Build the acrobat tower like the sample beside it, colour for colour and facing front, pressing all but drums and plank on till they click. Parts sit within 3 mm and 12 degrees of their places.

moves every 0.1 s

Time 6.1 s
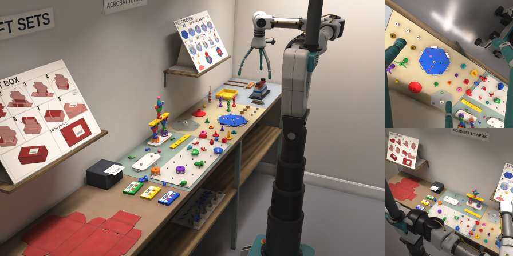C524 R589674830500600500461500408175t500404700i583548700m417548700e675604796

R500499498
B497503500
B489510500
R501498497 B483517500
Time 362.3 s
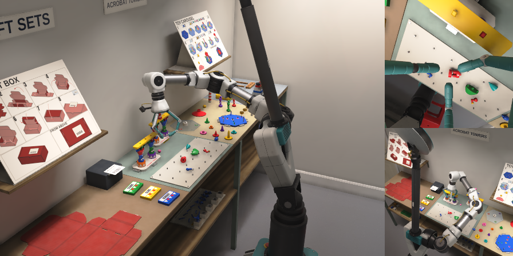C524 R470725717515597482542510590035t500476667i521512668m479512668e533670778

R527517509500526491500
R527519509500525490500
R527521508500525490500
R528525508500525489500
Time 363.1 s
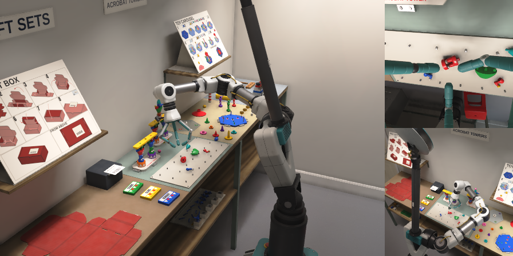C524 R487740722523593473582497557035t500476667i521512668m479512668e544678791

R514531498501509496500e506514508
R508521498e504509505
R504511498500502499500
hold
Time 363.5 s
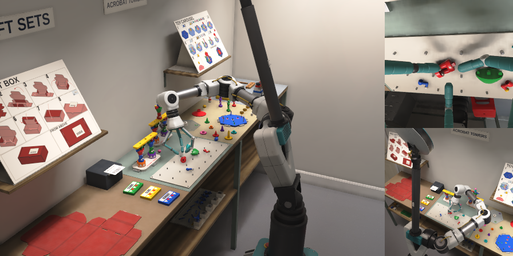C524 R490748721524593471586493550035t500476667i521512668m479512668e546681793

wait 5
R500498499
hold
hold
R503506496
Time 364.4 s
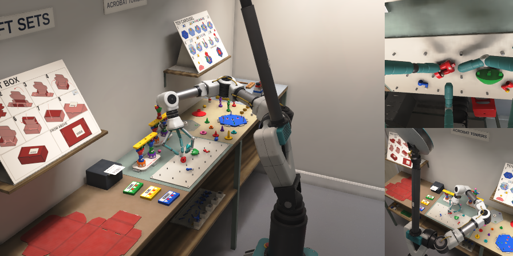C524 R490749721524593471586493550035t500476667i521512668m479512668e546681793

R505513493
R506519492
R505519492
R504513494
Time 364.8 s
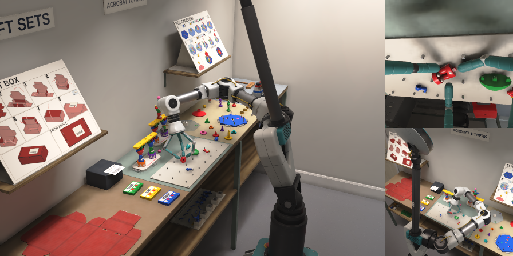C524 R491754719524593471586493550035t500476667i521512668m479512668e546684794

hold
hold
Rt500503500i498499501m503499500
Rt500505500i496498501m505498500
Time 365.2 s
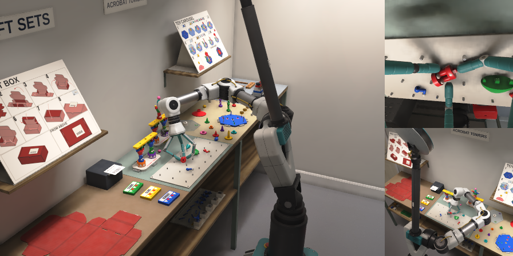C524 R492755719524593471586493550031t500478667i519511667m481511668e546684794

Rt500505500m504497500
Rt500505500i496498501m504497500
Rt500501500i500499500m500499500
Rt500502499i498498499m504498498
